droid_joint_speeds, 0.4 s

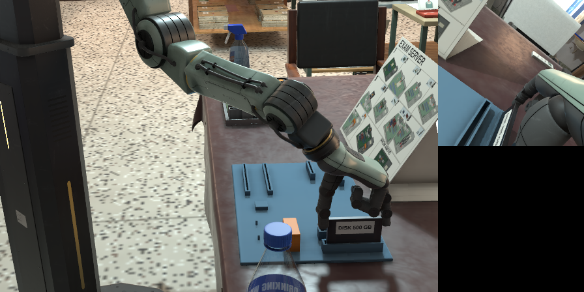R joints 94 33 54 32 -64 -58, 149 -667 846, 1 -1 -100, 73 -69 2, 64, tips 20 0 149, 19 112 151, 8 53 77, -13 50 68. Torso joints 730. Base. Camera -669 -1157 1398, 64 66 -40, 71 -70 -2

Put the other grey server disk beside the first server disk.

[-0.02, -0.11, 0.51, -0.09, -0.33, 0.24, 0.57, 0.000, 0.000, 0.000, 0.000, 0.000, 0.000, 0.000, 0.000, 0.000, 0.000, 0.000, 0.000, 0.000, 0.000, 0.000, 0.000]
